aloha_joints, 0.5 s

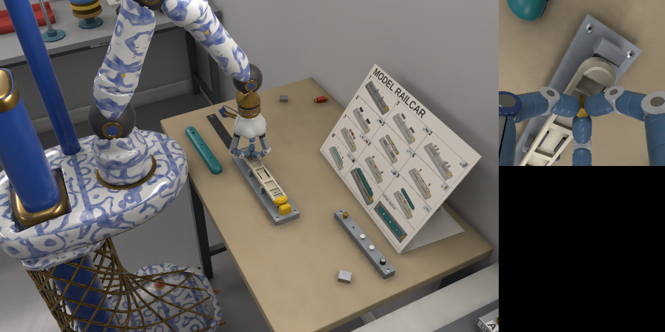R joints 12 19 1 130 -1 31 -10, 396 -66 61, 0 0 -100, 100 0 0, 7, tips 0 -11 131, 10 6 132, -10 6 131. Torso joints 581. Base. Camera -9 -1011 950, 29 68 -67, 91 -42 -3
[0.214, 0.324, 0.024, 2.269, -0.016, 0.545, -0.182, 0.05, 0.000, -0.011, 0.131, 0.010, 0.006, 0.132, -0.010, 0.006, 0.131, 0.581, 0.000, 0.000, 0.000]

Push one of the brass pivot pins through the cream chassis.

[0.213, 0.357, 0.022, 2.272, -0.017, 0.510, -0.181, 0.00, 0.000, -0.003, 0.126, -0.002, -0.001, 0.123, 0.002, -0.001, 0.122, 0.581, 0.000, 0.000, 0.000]
